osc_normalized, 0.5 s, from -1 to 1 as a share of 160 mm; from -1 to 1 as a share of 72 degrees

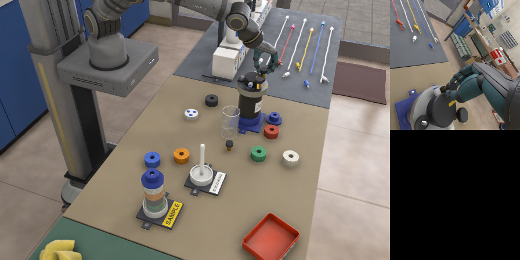R 628 31 201, -1 -2 -100, 88 48 -2, 17, tips 13 25 104, 18 56 105, 2 54 105. Base. Camera 777 -1001 830, -26 70 -66, 93 36 1

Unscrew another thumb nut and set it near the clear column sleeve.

[0.005, -0.003, 0.000, 0.006, -0.004, 0.401, 0.95, 0.000, 0.000, 0.000, 0.000, 0.000, 0.000, 0.000, 0.000, 0.000, 0.000, 0.000, 0.000]
